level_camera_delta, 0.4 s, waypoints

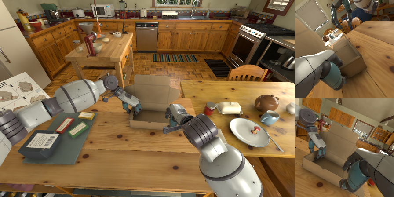R 110 511 404, -17 94 28, 5 -27 96, 35, tips 21 30 153, 29 85 154, 6 85 154. L -100 615 552, 1 100 0, -100 1 6, 4, tips 21 -47 151, 29 -71 154, 6 -72 152. Base. Head 9 41. Camera 647, 0 66 75, 100 0 0

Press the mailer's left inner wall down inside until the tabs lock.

R528506488497502501499t500500500i500500500m501500500 L500501499500500500496t504478491i500517493m501508496 B500500500 E501500
